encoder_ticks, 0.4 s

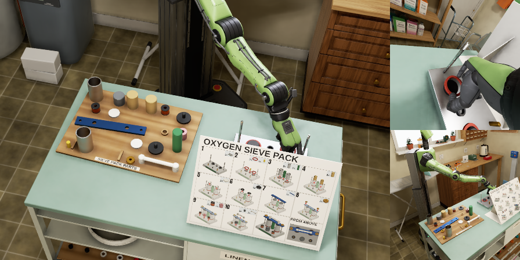R joints 55 3 31 -50 5, 752 -200 49, 0 1 -100, 99 -11 0, 30, tips 16 16 107, 16 79 108, 6 44 63, -10 42 56. Torso joints 757. Base. Camera 1426 -1150 1500, -49 39 -78, 58 81 4
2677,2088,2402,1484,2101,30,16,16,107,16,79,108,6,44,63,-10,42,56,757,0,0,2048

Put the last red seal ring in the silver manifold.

2676,2088,2376,1516,2124,15,16,21,106,17,72,106,6,44,63,-10,41,57,757,0,0,2048
